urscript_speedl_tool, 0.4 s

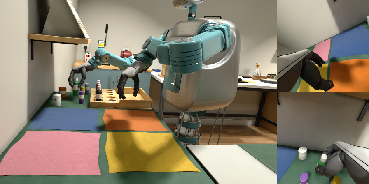R -310 243 1090, -6 87 -49, -99 0 12, 22, tips 15 28 125, 22 64 125, 4 67 126. L -20 202 820, 0 100 0, 67 0 74, 60, tips 15 -10 124, 21 -85 125, 4 -84 125. Base. Camera 1131, 2 22 97, 100 -9 0

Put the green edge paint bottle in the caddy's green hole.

speedl(in_tool([-0.031, -0.122, -0.144, 0.00, 0.00, 0.00]), a=5) # right
rq_move(235) # right
set_thumb([0.000, 0.000, 0.000]) # right
set_index([0.000, 0.000, 0.000]) # right
set_middle([0.000, 0.000, 0.000]) # right
speedl(in_tool([0.000, 0.000, 0.000, 0.00, 0.00, 0.00]), a=5) # left
rq_move(96) # left
set_thumb([0.000, 0.000, 0.000]) # left
set_index([0.000, 0.000, 0.000]) # left
set_middle([0.000, 0.000, 0.000]) # left
set_base([0.000, 0.000, 0.000])
